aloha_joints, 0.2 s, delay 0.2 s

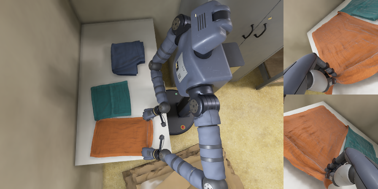R joints 27 -7 -91 90 -9 -94 93, 306 171 850, -2 7 -100, 100 -1 -2, 0, tips 14 40 124, 22 51 126, 4 50 126, -13 46 122, -28 49 109. L joints 16 85 -73 113 -7 -20 91, 339 381 850, -3 -7 -100, -99 14 2, 0, tips 14 -40 124, 22 -53 126, 1 -51 124, -12 -47 122, -28 -49 110. Torso joints 827. Base. Camera 355 384 2025, -2 -33 -94, -99 12 -2
[0.272, 1.483, -1.274, 1.977, -0.126, -0.352, 1.581, 0.00, 0.014, -0.040, 0.124, 0.022, -0.053, 0.126, 0.001, -0.051, 0.124, -0.012, -0.047, 0.122, -0.028, -0.049, 0.110, 0.468, -0.116, -1.593, 1.563, -0.162, -1.633, 1.622, 0.00, 0.014, 0.040, 0.124, 0.022, 0.051, 0.126, 0.004, 0.050, 0.126, -0.013, 0.046, 0.122, -0.028, 0.049, 0.109, 0.827, 0.000, 0.000, 0.000]

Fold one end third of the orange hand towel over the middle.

[0.331, 1.501, -1.288, 1.998, 0.061, -0.352, 1.417, 0.00, 0.022, -0.083, 0.098, 0.018, -0.027, 0.113, 0.005, -0.040, 0.118, -0.012, -0.047, 0.122, -0.028, -0.050, 0.110, 0.481, -0.115, -1.558, 1.592, -0.128, -1.652, 1.591, 0.00, 0.021, 0.083, 0.098, 0.018, 0.023, 0.111, 0.005, 0.036, 0.118, -0.013, 0.047, 0.122, -0.028, 0.049, 0.109, 0.827, 0.000, 0.000, 0.000]
